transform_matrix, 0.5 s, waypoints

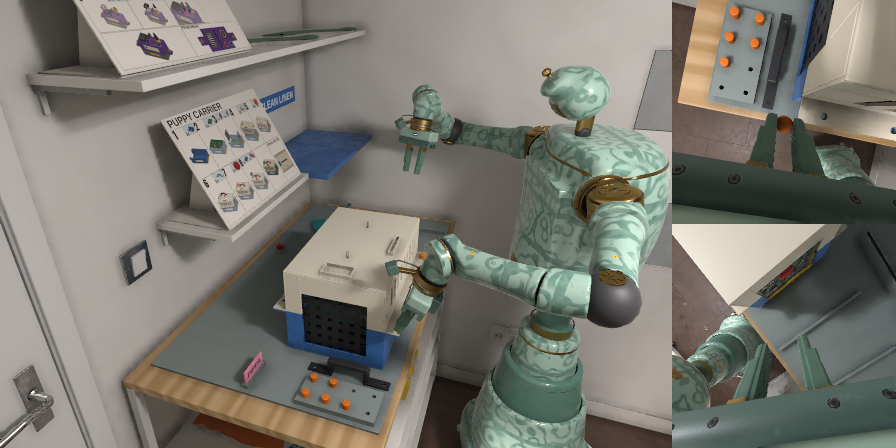R 443 -182 1242, 16 19 -97, 77 -64 0, 31. L 492 349 1062, 38 -9 -92, -28 -96 -2, 17. Base. Camera 564 1175 1728, 8 -89 -45, -100 -8 -1
right matrix: 0.620 0.767 0.161 0.443 0.744 -0.641 0.190 -0.182 0.249 0.002 -0.968 1.242; gripper: 0.031
left matrix: 0.884 -0.278 0.375 0.492 -0.263 -0.961 -0.091 0.349 0.386 -0.018 -0.922 1.062; gripper: 0.017
base: 0.000 0.000 0.000

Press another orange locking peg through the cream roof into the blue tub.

right matrix: 0.620 0.767 0.162 0.444 0.743 -0.641 0.190 -0.182 0.250 0.002 -0.968 1.242
left matrix: 0.892 -0.270 0.364 0.463 -0.254 -0.963 -0.091 0.225 0.375 -0.012 -0.927 1.062; gripper: 0.000
